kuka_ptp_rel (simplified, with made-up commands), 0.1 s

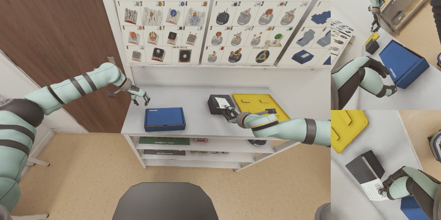R joints 61 92 -83 132 27 -46 -80, 484 -304 137, 98 20 -3, -3 0 -100, 0, tips 14 36 104, 17 44 105, 4 42 105. L joints 71 53 -62 84 130 -73 -30, 524 126 123, 1 -1 -100, -5 100 -1, 30, tips 13 -18 104, 17 -61 105, 4 -61 105. Torso joints 285. Base. Head 0 45. Camera 117 -1 549, 65 0 -76, 0 -100 0

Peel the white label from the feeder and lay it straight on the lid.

R: PTP_REL {A1 1.44, A2 -3.53, A3 0.28, A4 1.22, A5 3.64, A6 -5.55, A7 1.46}
L: PTP_REL {A1 0.10, A2 -0.37, A3 -0.12, A4 -0.01, A5 -0.35, A6 0.23, A7 0.27}
L: GRIP(30.4)
